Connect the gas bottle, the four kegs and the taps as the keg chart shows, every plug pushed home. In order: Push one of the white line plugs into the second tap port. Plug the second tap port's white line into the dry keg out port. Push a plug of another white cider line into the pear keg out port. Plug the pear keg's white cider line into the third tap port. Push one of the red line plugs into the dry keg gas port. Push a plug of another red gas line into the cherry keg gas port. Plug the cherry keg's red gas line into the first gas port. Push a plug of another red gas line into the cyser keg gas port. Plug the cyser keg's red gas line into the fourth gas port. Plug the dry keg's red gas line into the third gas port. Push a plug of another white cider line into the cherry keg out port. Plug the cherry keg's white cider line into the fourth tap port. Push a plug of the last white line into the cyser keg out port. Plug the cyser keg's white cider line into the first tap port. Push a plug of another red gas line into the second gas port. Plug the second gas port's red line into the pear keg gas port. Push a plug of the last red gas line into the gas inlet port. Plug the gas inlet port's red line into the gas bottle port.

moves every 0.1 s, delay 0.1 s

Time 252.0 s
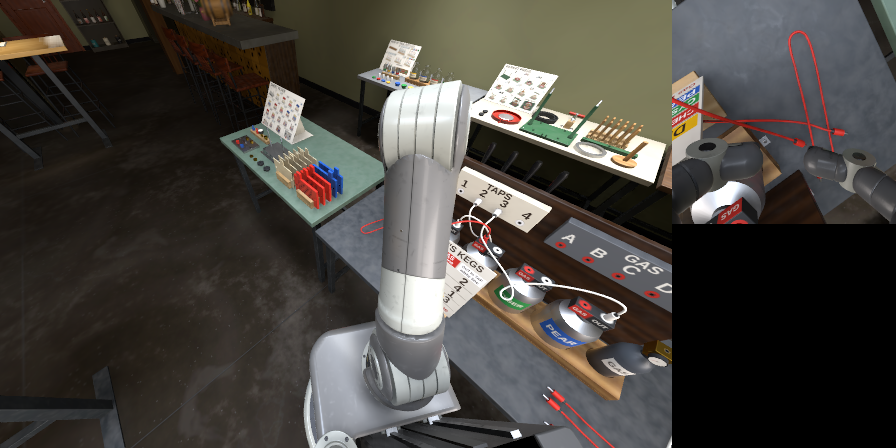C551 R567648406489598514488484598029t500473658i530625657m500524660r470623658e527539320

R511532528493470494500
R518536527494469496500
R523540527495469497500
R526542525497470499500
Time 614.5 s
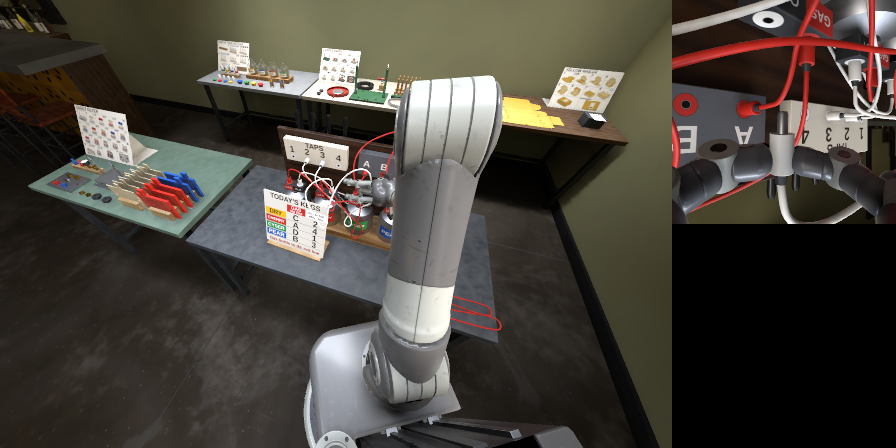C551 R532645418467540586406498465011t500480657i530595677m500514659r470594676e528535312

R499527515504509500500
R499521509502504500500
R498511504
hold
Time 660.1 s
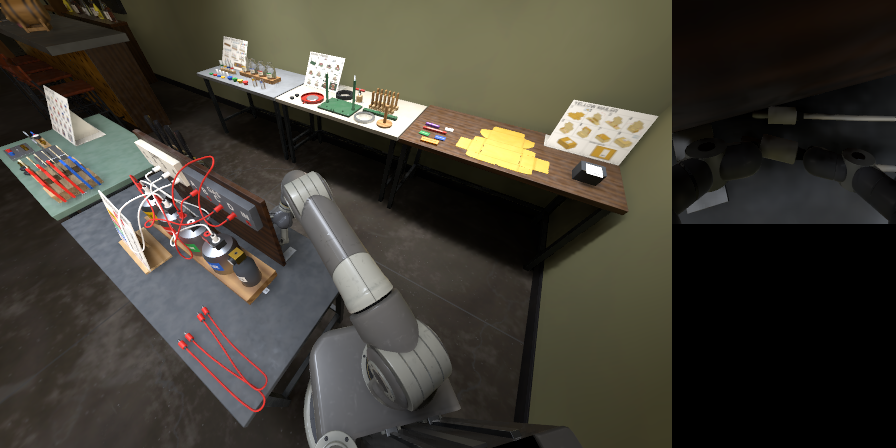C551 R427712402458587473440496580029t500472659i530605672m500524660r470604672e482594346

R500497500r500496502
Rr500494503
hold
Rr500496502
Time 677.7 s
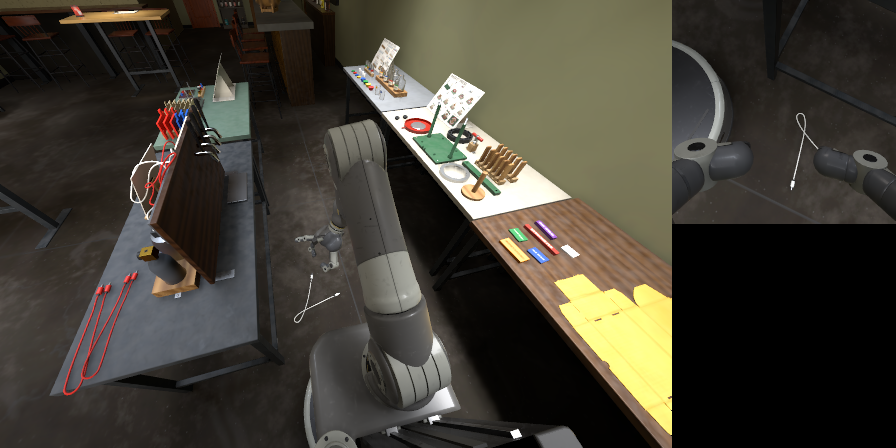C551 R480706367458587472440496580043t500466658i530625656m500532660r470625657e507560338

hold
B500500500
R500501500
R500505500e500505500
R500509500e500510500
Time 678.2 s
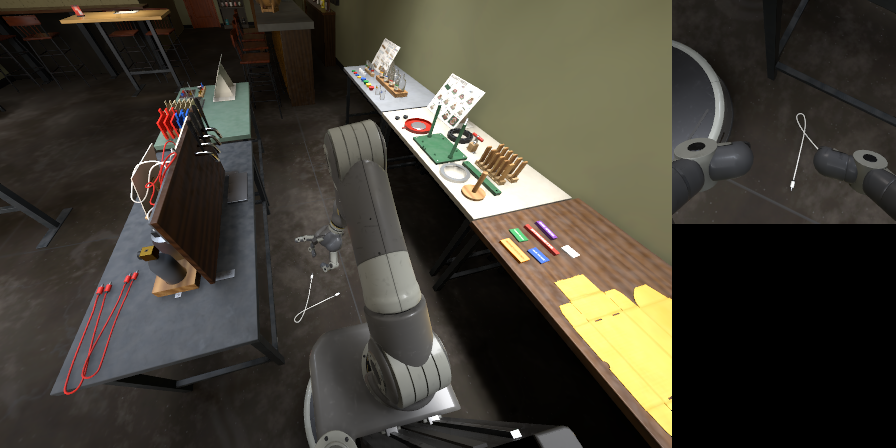C551 R480706367458587472440496580043t500466658i530625656m500532660r470625657e507560338

R500513500e500513499
R500517500e500517499
R500521500e500521500
R500524500e500523502
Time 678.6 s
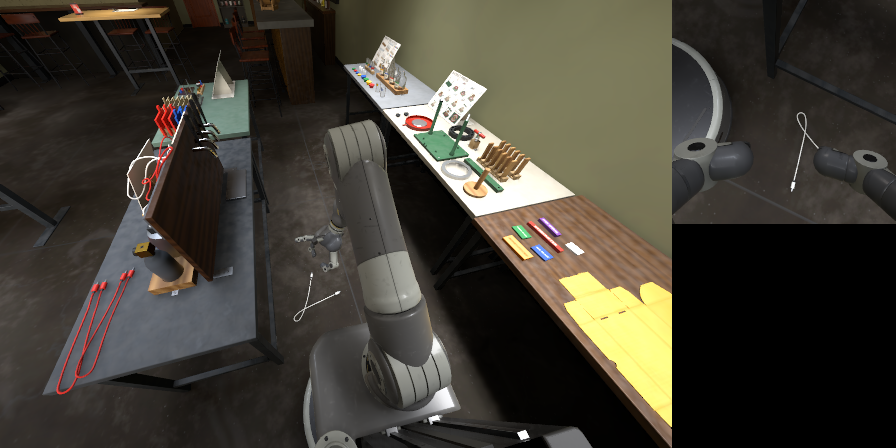C551 R480706367458587472440496580043t500466658i530625656m500532660r470625657e507559338

R500526500e500524503
R500523500e500522501
R500521500e500521500
R500520500e500520500
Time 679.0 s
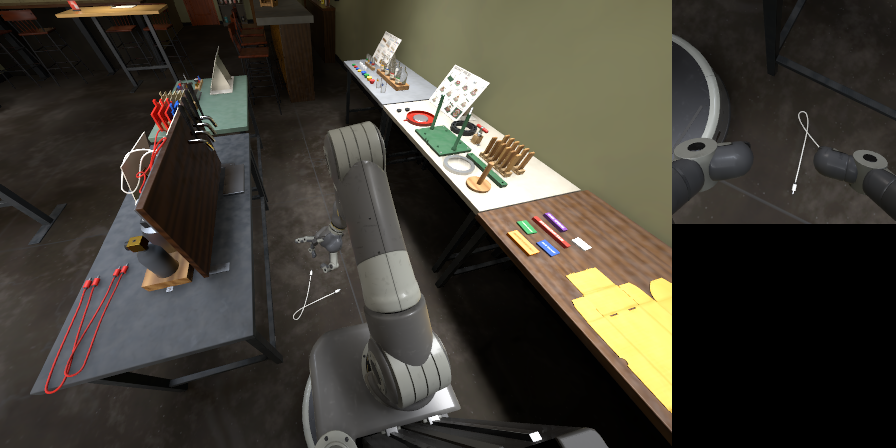C551 R480707367458586472440496580043t500466658i530625656m500532660r470625657e507560339

R500519500e500519500
R500518500e500518499
R500519500e500519499
R500521500e500521500
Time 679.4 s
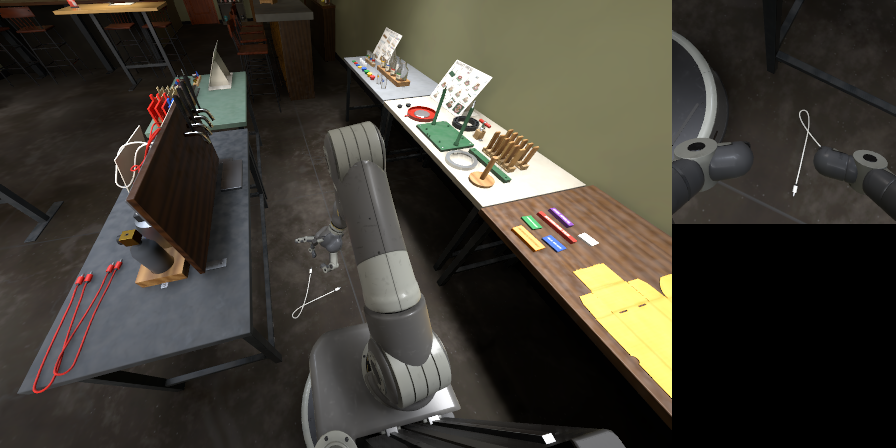C551 R480707367458586472440496580043t500466658i530625656m500532660r470625657e507560339

R500520500e500520500
R500519500e500519500
R500518500e500519500
R500519500e500519500
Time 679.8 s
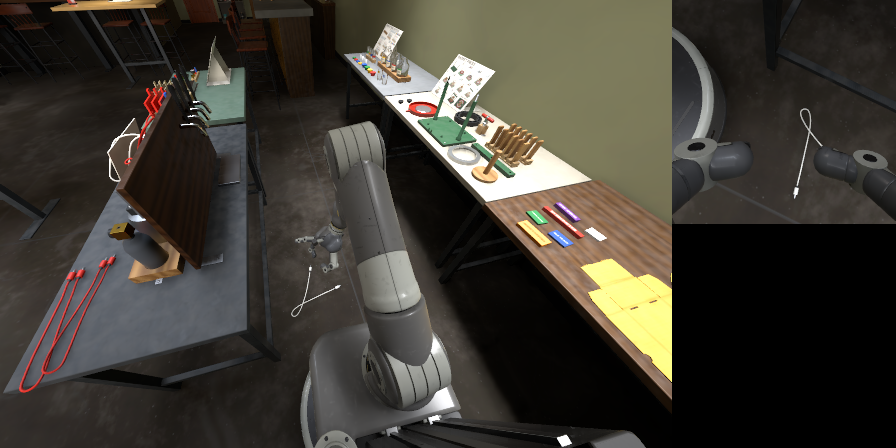C551 R480708367458586472440496580043t500466658i530625656m500532660r470625657e507560339

R500518500e500519499
R500520500e500520500
R500520500e500520500
R500520500e500520500
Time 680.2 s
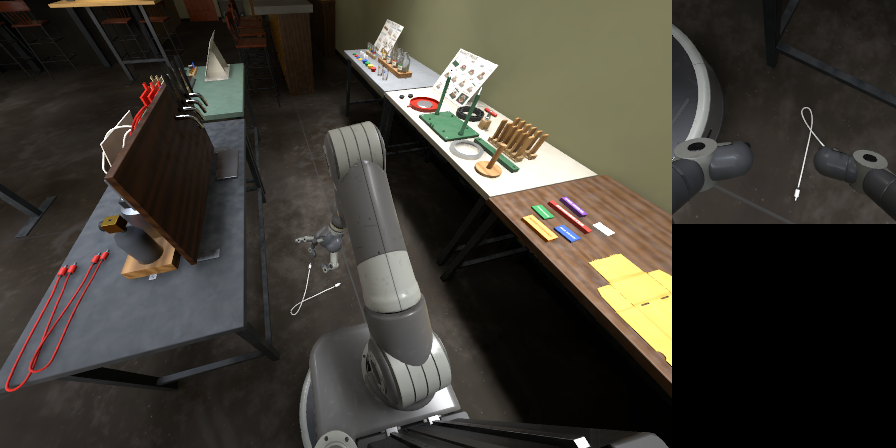C551 R480707367458586472440496580043t500466658i530625656m500532660r470625657e507560339

R500520500e500520500
R500520500e500520500
R500519500e501519499
R501520500e501520499
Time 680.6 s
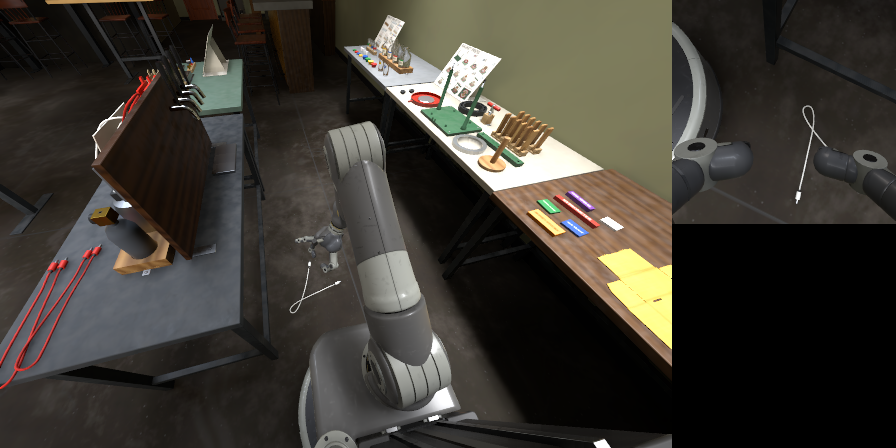C551 R480707367458586472440496580043t500466658i530625656m500532660r470625657e507561339

R501521500e500521500
R500521499e500521500
R499521500e500521500
R500520500e500520500
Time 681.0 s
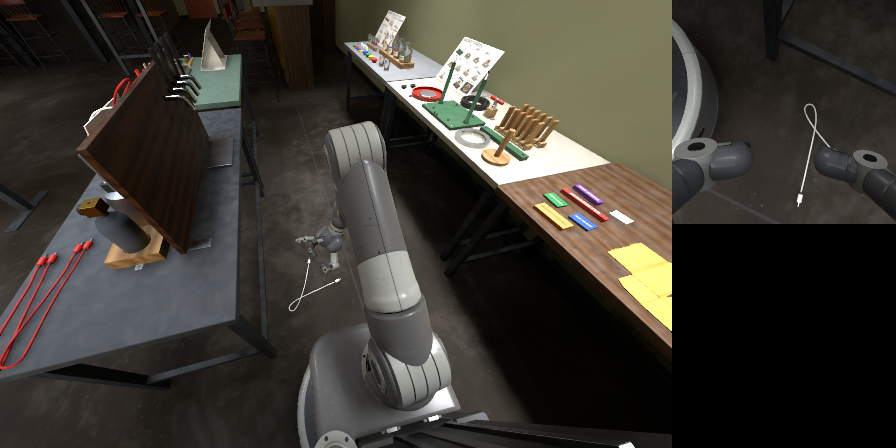C551 R480707367458586472440496580043t500466658i530625656m500532660r470625657e507560339

R500517500e500518499
R500513500e500515496
R500508500e500510497
R500504500
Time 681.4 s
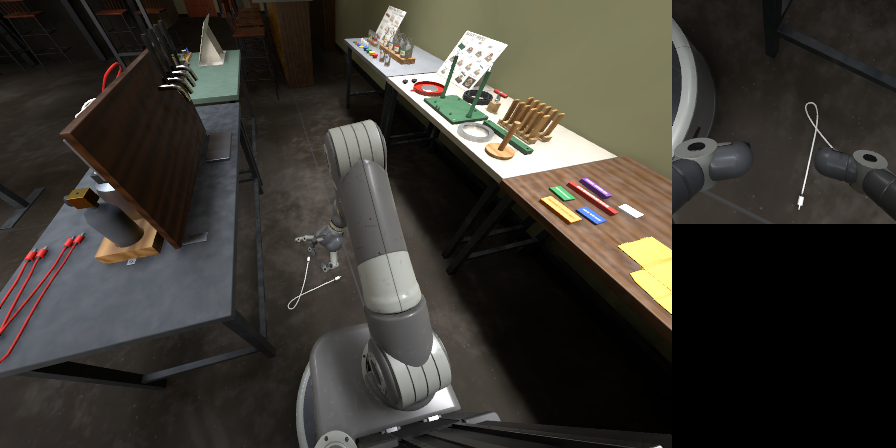C551 R480705367458586472440496580043t500466658i530625656m500532660r470625657e507559338

hold
hold
hold
hold
R501502499
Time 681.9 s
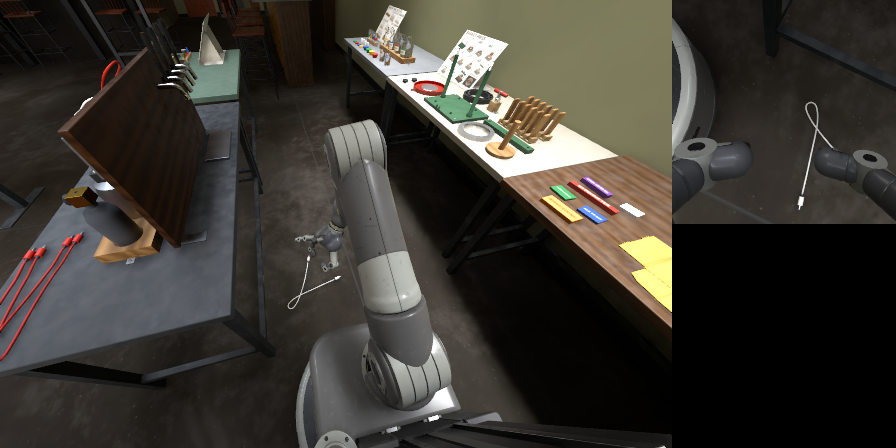C551 R480706367458586472440496580043t500466658i530625656m500532660r470625657e507560338

R501505499e500505500
R500509500e500510499
R499513500e500514499
R500517500e500518500
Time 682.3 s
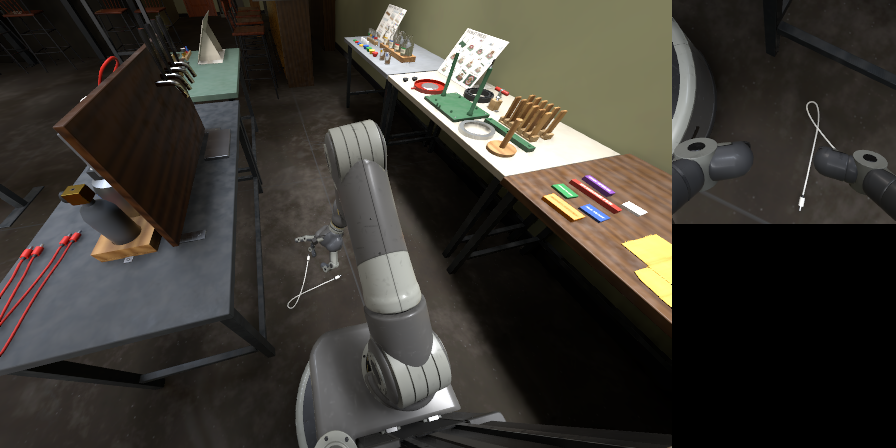C551 R480706367458586472440496580043t500466658i530625656m500532660r470625657e507559338

R500521500e500521501
R500525500e500523502
R500526500e500525503
R500523500e500523501
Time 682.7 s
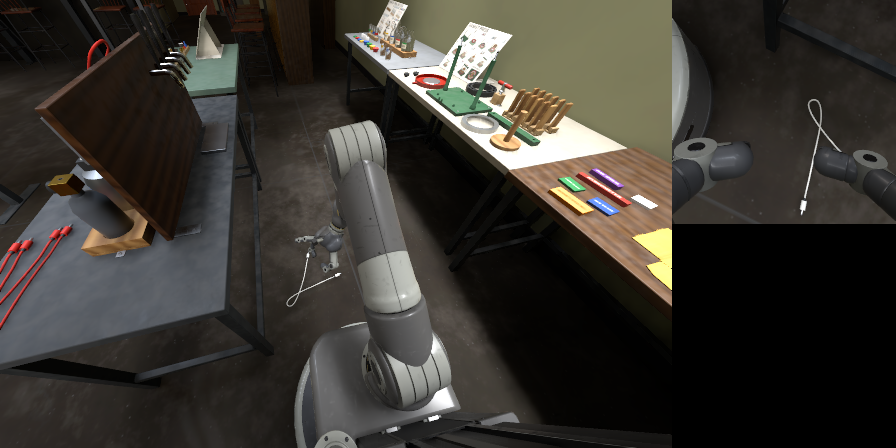C551 R480707367458587472440496580043t500466658i530625656m500532660r470625657e507559339

R500521500e500521500
R500521500e500521500
R500521500e500521500
R500521500e500521500
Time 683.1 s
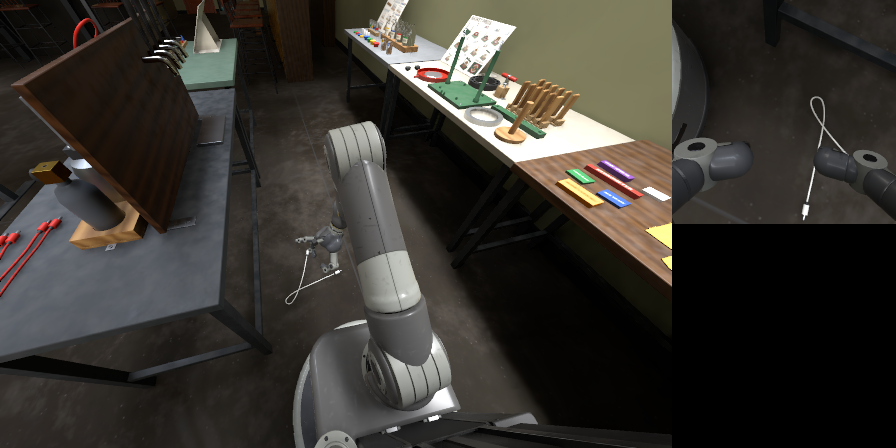C551 R480707367458586472440496580043t500466658i530625656m500532660r470625657e507561339

R500520500e500520500
R500519500e500519499
R500519500e500520499
R500521500e500521500
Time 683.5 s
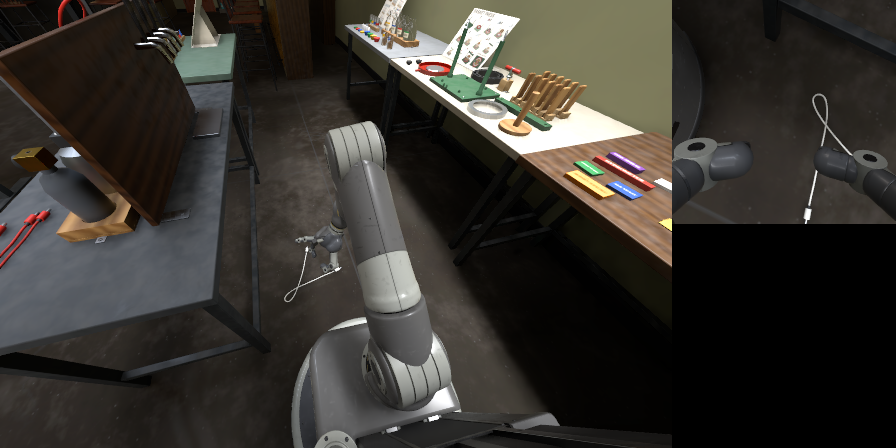C551 R480707367458586472440496580043t500466658i530625656m500532660r470625657e507560339

R500521500e500521500
R500521500e500521500
R500522500e500521500
R500522500e500522501
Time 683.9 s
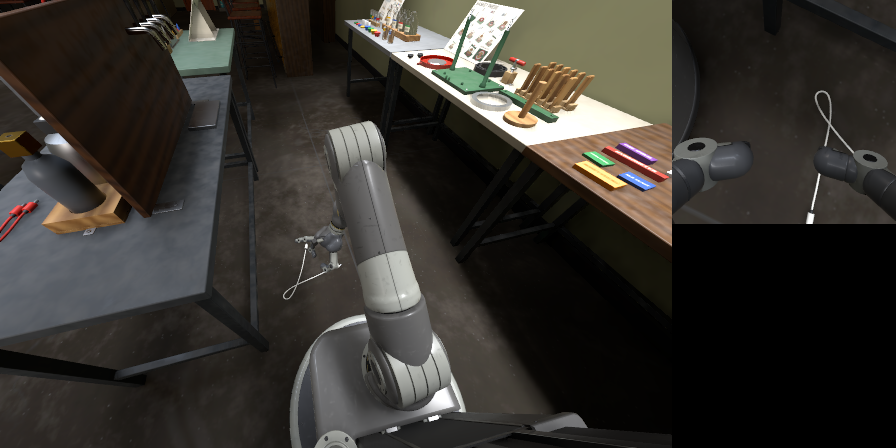C551 R480707367458586472440496580043t500466658i530625656m500532660r470625657e507560339

R500520500e500520500
R500519500e500519500
R500518500e500518499
R500520500e500520500
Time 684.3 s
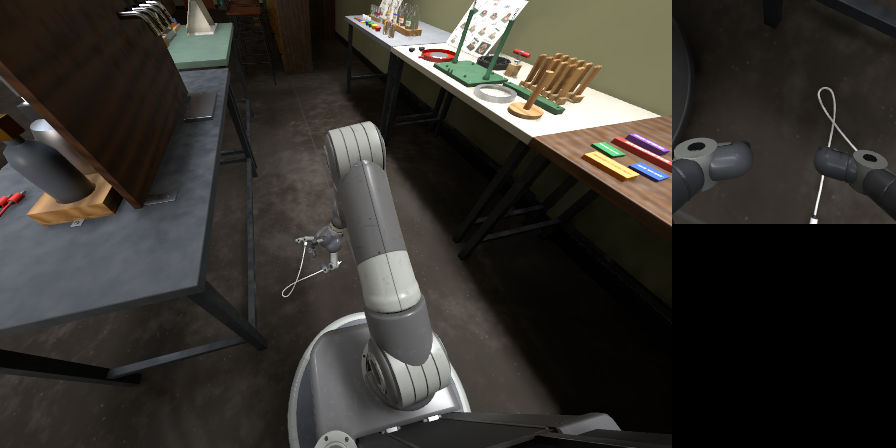C551 R480708367458586472440496580043t500466658i530625656m500532660r470625657e507560339

R500520500e500520500
R500520500e500520500
R500519500e500519499
R500520500e500520500
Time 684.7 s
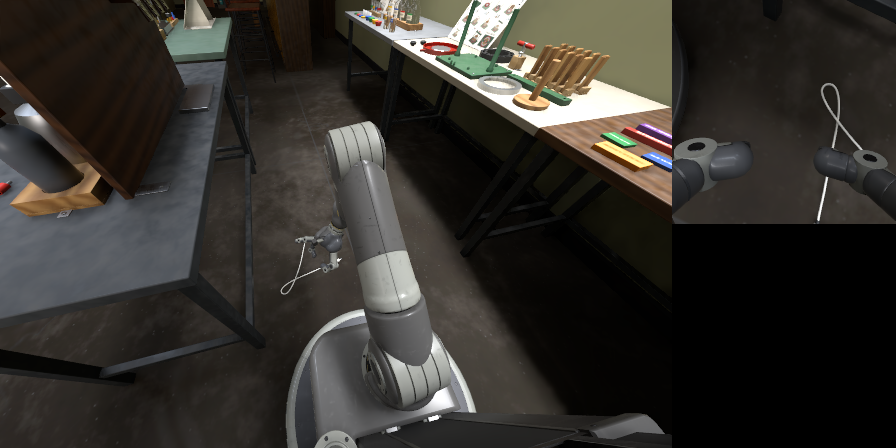C551 R480707367458586472440496580043t500466658i530625656m500532660r470625657e507561339

R500519500e500520500
R500518500e500519499
R500516500e500517497
R500512500e500513497
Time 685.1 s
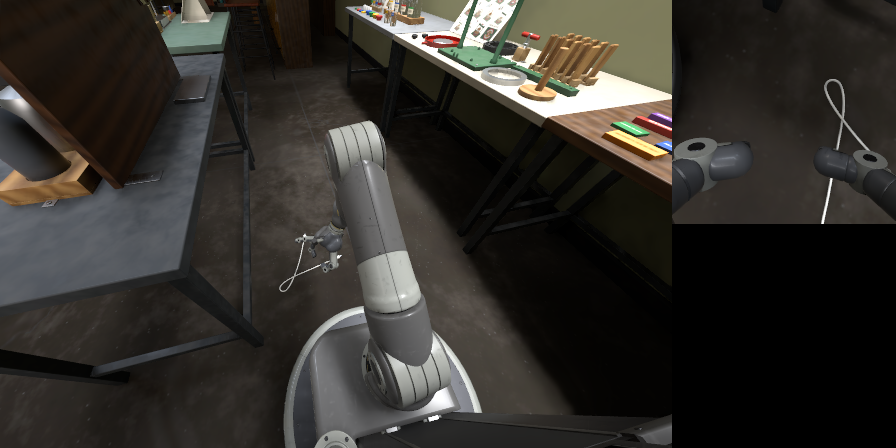C551 R480707367458586472440496580043t500466658i530625656m500532660r470625657e507559339

R500507500e500508498
hold
hold
hold
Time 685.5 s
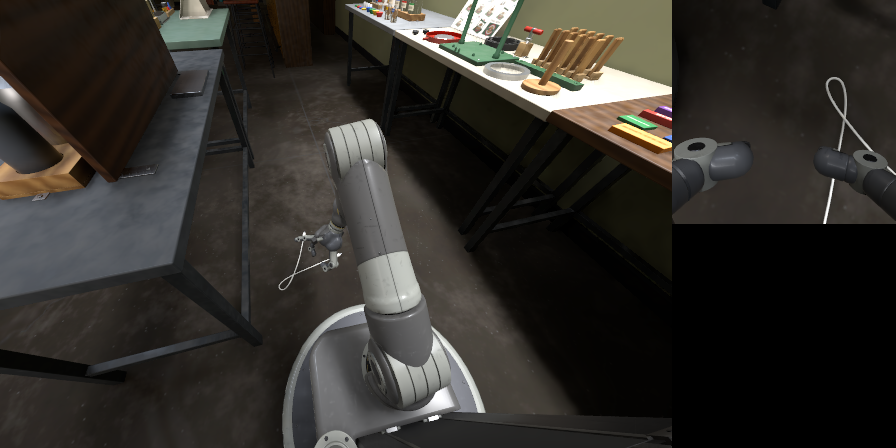C551 R480705367458586472440496580043t500466658i530625656m500532660r470625657e507559338

hold
hold
R504501506500502498500t500506500m500496500
R508503513500506495500m500495500
R507514516499515491500t500506500
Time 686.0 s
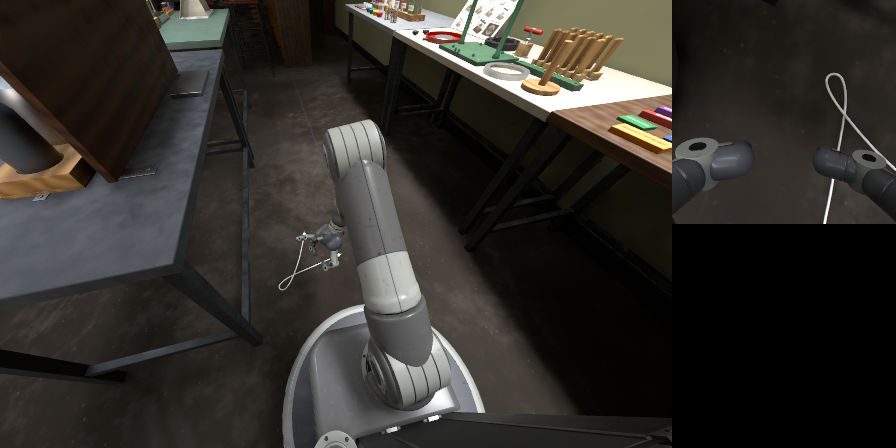C551 R481706369459587473442498581039t500468658i530625656m500530660r470625657e507560338

R504527517498523488500t500501500m500499500
R503533516498528488500t500502499i500498502m500495498r500498502
R503533514500530489500t500501500i500500501m500497500r500500499
R503531512502530490500t500501499i500498502m500495498r500498502e477515500
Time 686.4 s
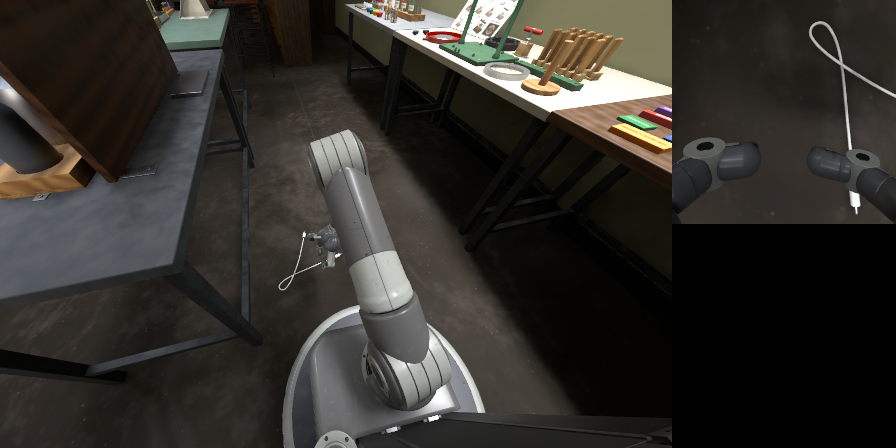C551 R483717376467593483475508596031t500472657i530624657m500526659r470624657e499566340

R504528509503531491500t500506497i500493505m500490496r500495504e478513498
R505523505504531492500t500501500i500499500m500499500r500501500
R506519503504531494500t500503499i500501499m500496499r500497503
R507516502504532495500t500498502i500506495m500506503r500504497
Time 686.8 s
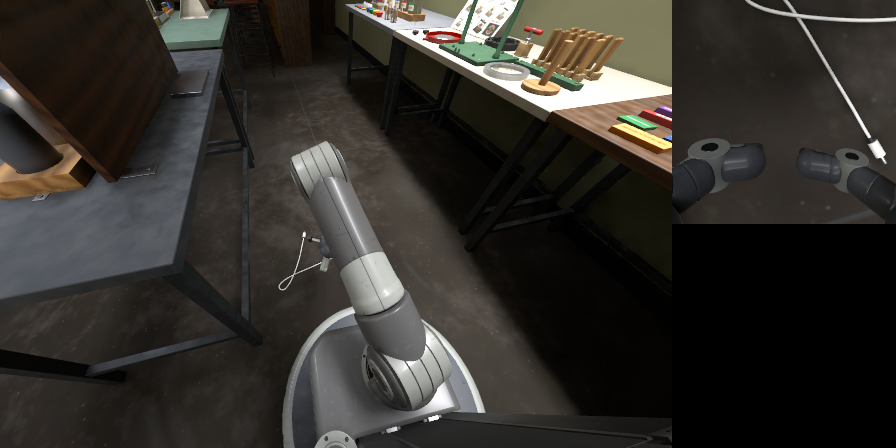C551 R485729380475597500522506597022t500475656i530617664m500520657r470622659e491572340

R507513501504532496500
R506510500503532497500e487504495
R507509501502532497500i500505496m500502501
R507508502502532498500i500505496
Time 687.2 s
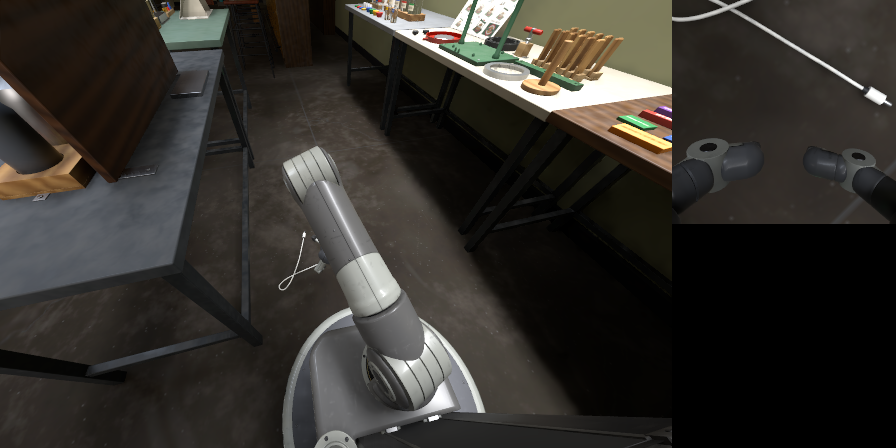C551 R489734381484598514565500576028t500473658i530621661m500524660r470623658e487574339

R507507503501532498500
R506507505500531498500
R505508507500531498500e505504506
R505509510500531498500e518504513
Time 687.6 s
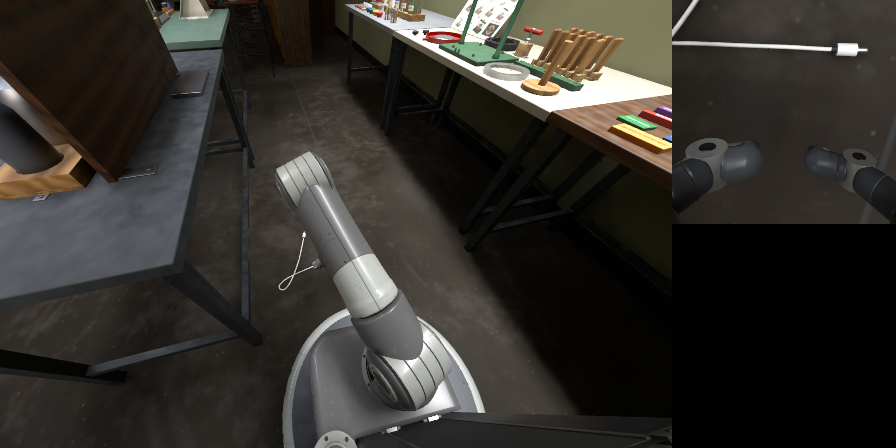C551 R492738383495598520593498536029t500473658i530623658m500524660r470623658e483577338

R504510513500531498500e531505520
R503512517500531498500e534511523
R502514520501531498500e525518521
R501517523502531498500e511525516
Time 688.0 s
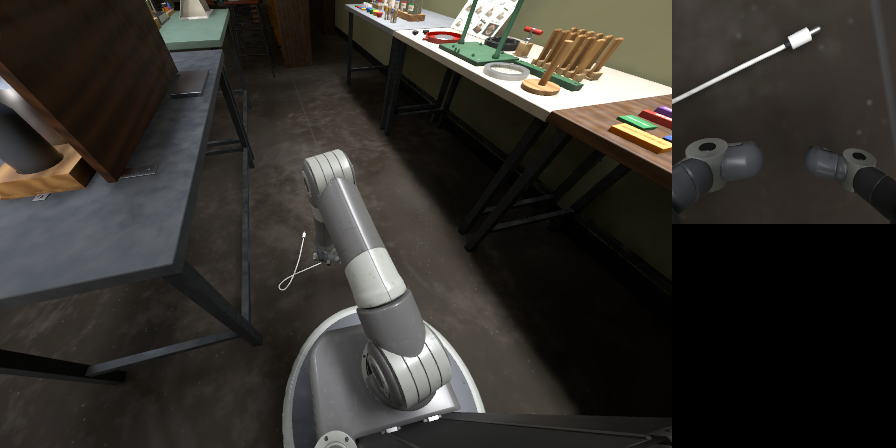C551 R494744390509598519598494482029t500473658i530623659m500524660r470623658e497582349

R501519528503531497500e499530512
R500523530504531497500e490536509
R499525531506530498500
R499527529508527498500
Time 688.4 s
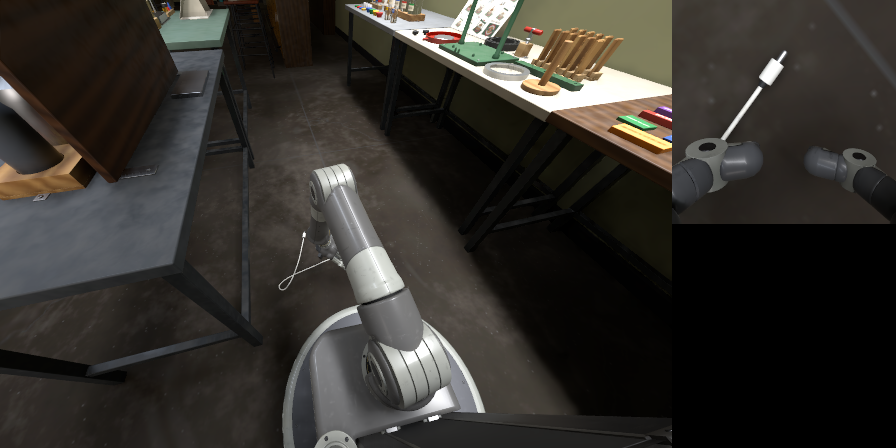C551 R495752402520597517582493443029t500473658i530623659m500524660r470623658e497593353

R500527526509524498500e487539502
R502523518508517499500e491531501
R502517510506509500500e494520500
R501509505503504500500
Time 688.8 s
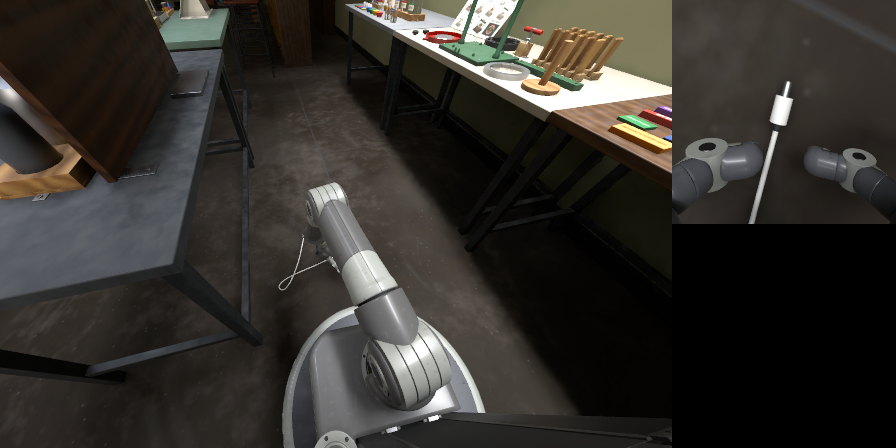C551 R495764411528594519558499418029t500473658i530623659m500524660r470623658e492611355

hold
hold
hold
R504506503500504498500
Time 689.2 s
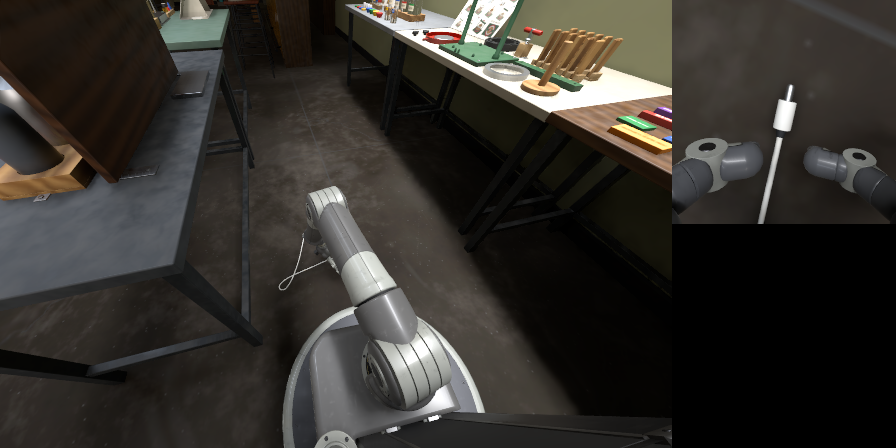C551 R496765412528594519557500418029t500473658i530623659m500524660r470623658e493613355

R509512507500509497500e505522504
R511516508500510496500e512526506
R511513508501510496500
R507508504e507515503
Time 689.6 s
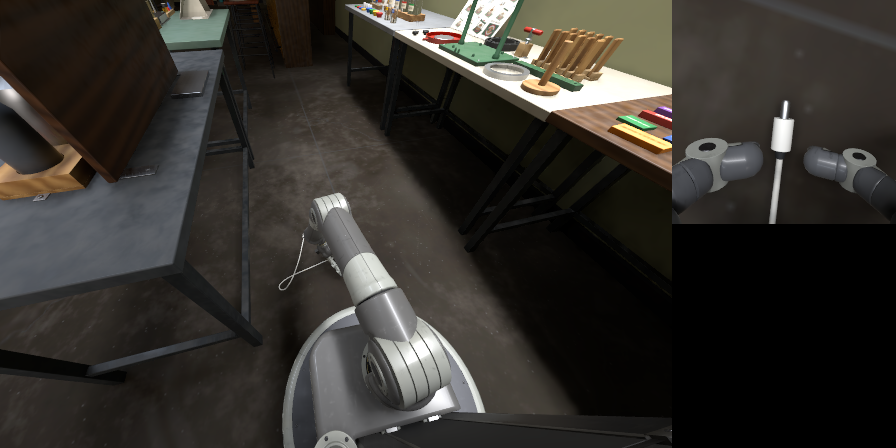C551 R500770414536592515544497410029t500473658i530623659m500524660r470623658e496622356

hold
R500500501500500500500
hold
R500500500
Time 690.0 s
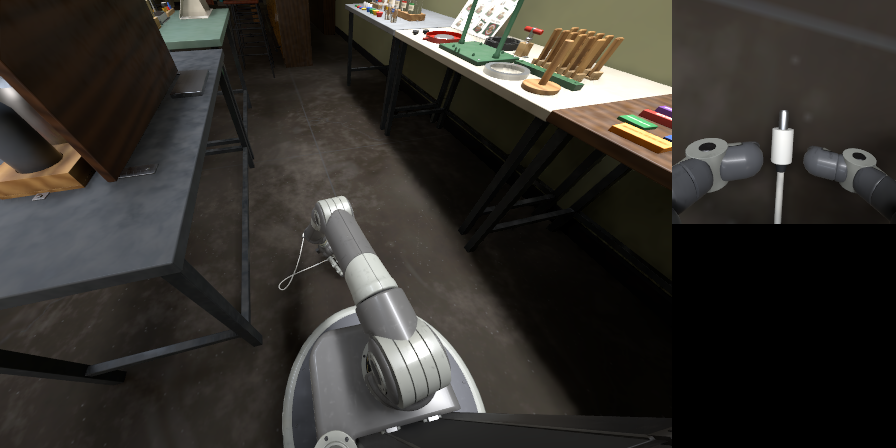C551 R501770415537592514543497410029t500473658i530623659m500524660r470623658e497623357

hold
R500502500
R501505499499501500500
R501506499
R500505500
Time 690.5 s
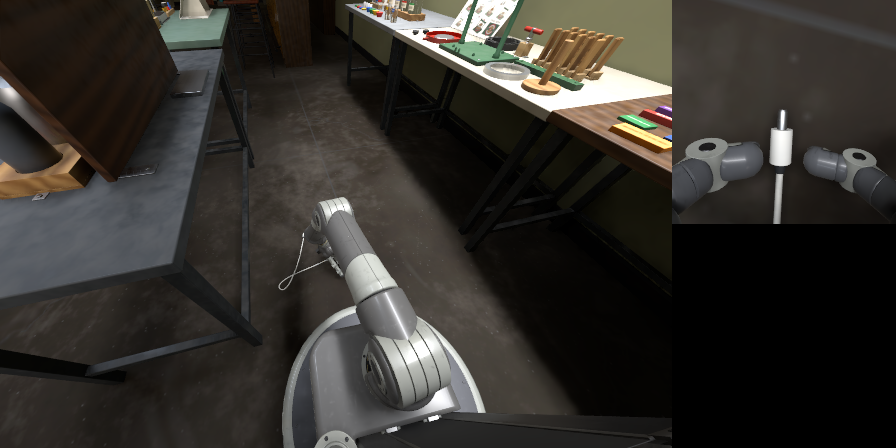C551 R501772415537592513542496409029t500473658i530623659m500524660r470623658e498625357

R499506500e506506501
R500506500e507507502
R501506500e505506501
R500506500
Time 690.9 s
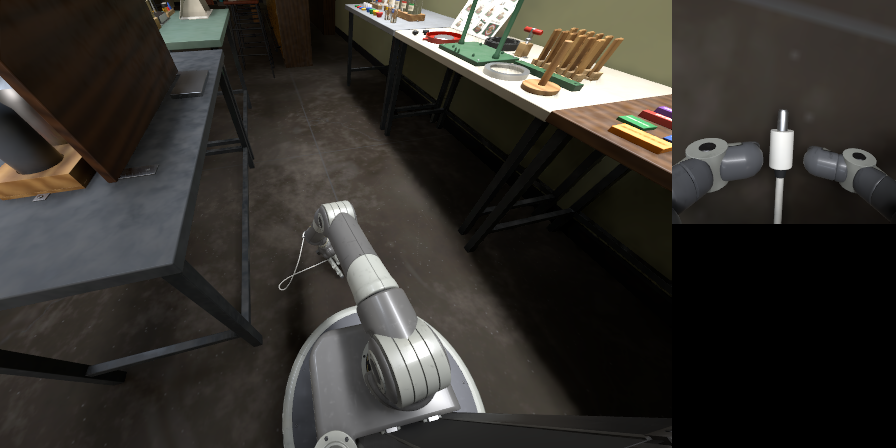C551 R501775415537592513542496409029t500473658i530623659m500524660r470623658e500629358

R499505500
R499505500
R500506500r500504496
R500500500500500500500r500502498
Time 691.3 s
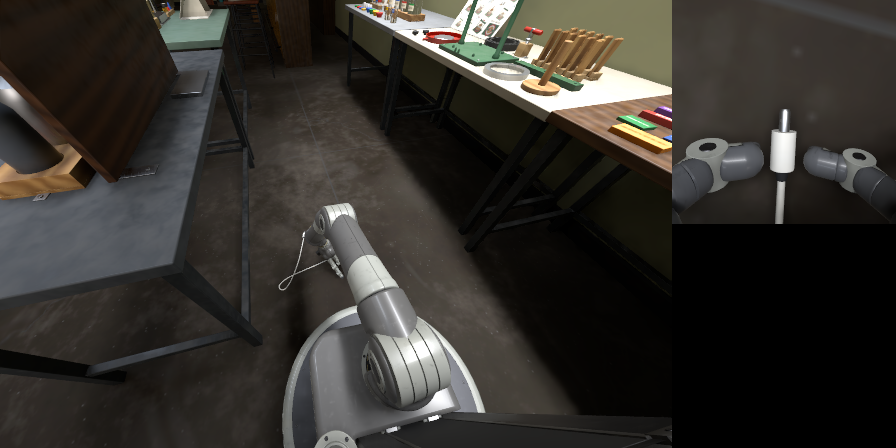C551 R501776415537592513543496410028t500473657i530623659m500524660r470625657e500630358

hold
Rr500500499
Rr500502498
Rr500501499
R500500500r500504496
R500500500501500500500r500504496
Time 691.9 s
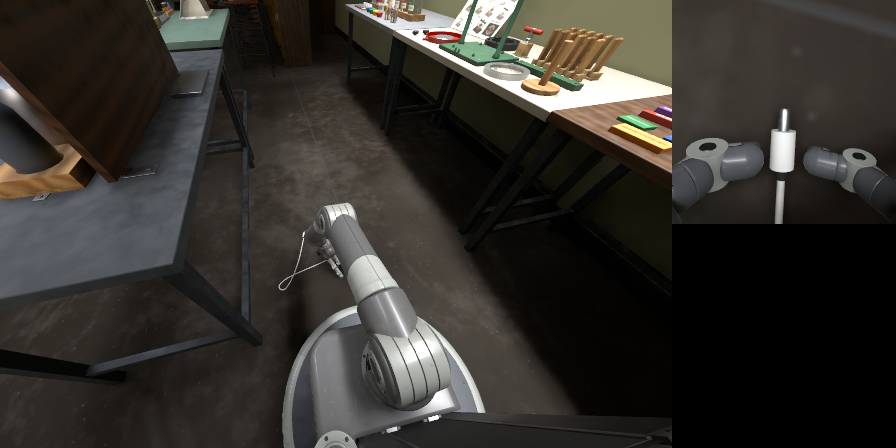C551 R501776415537592513543495410028t500473658i530623659m500524660r470624657e501630358

R500498499502500501500r500502498
R499496499502501502500
R499495499502501503500
R499496499502500503500r500501499
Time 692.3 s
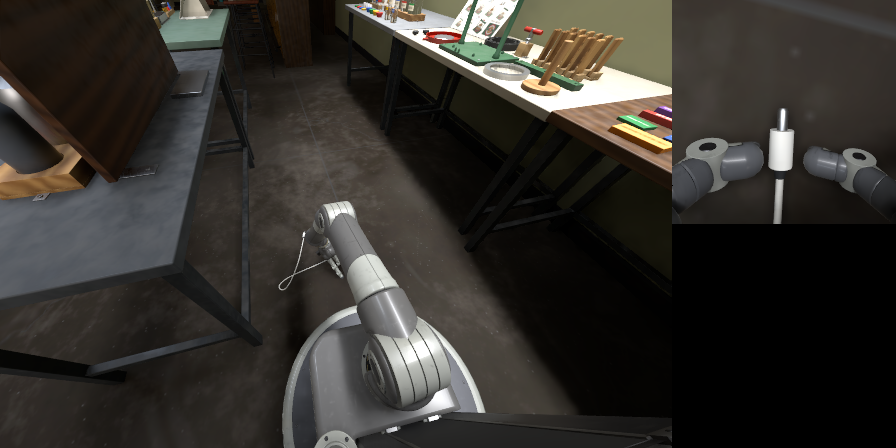C551 R501775415536592514542498409028t500473658i530623659m500524660r470625657e500628358

R499495500
R499496500501500501500
R501502501
R503508501
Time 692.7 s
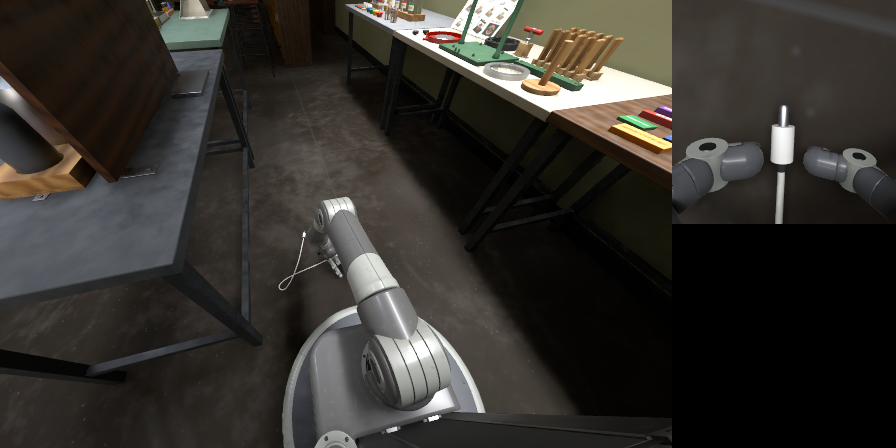C551 R500773415533593516542501409028t500473658i530623659m500524660r470624658e500624358

R502509500
R501508500r500499501
R501507499
R501506499t500505500m500495500r500499501
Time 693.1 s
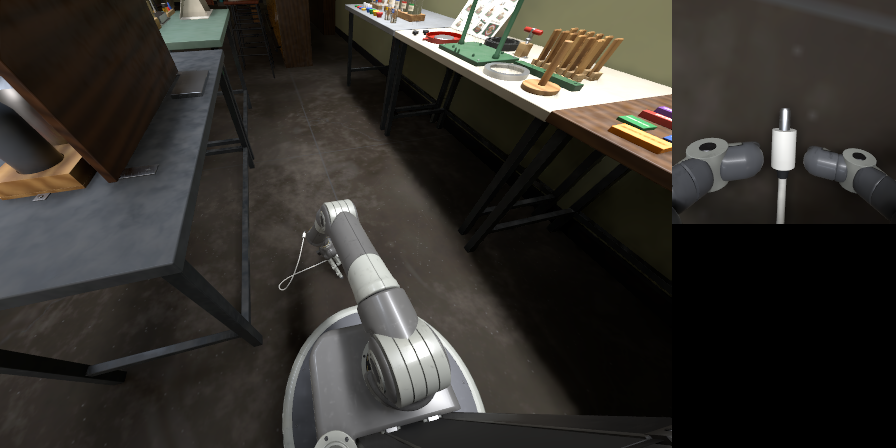C551 R501776415533593515542500409028t500473658i530623659m500524660r470626656e501628358

hold
Rm500495500
Rt500504500m500495500
Rm500495500
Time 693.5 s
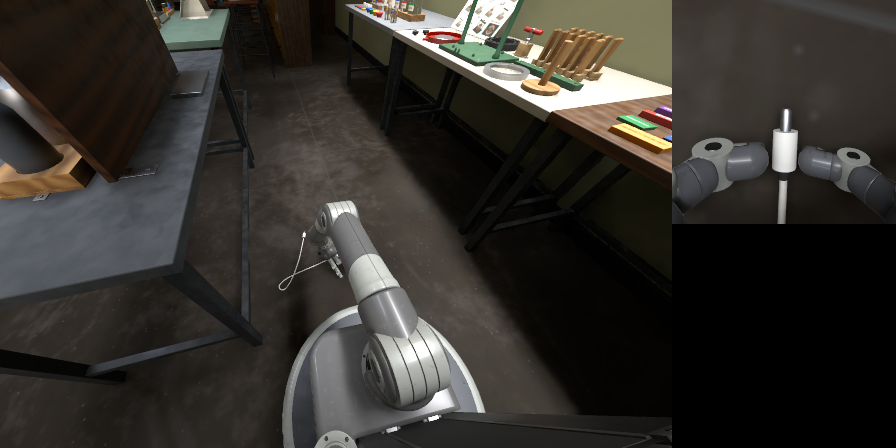C551 R501776416533593514542499409020t500477658i530623659m500520660r470626656e502629358

Rt500503500m500495500
Rt500504500m500500501
Rt500501498i500501499m500497498
Rt500506496i500498501m500488493r500495504
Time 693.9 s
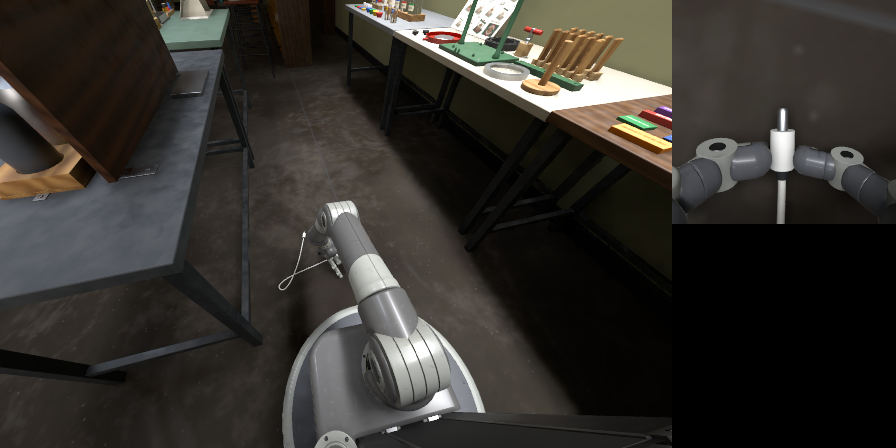C551 R501776416533593514542499409014t500479659i530623659m500517661r470626656e502629358

Rt500511493i500495504m500479487r500491508
Rt500513493i500492506m500478487r500492507
R501505499t500514493i500493505m500479488
Ri500496503m500479488r500491507
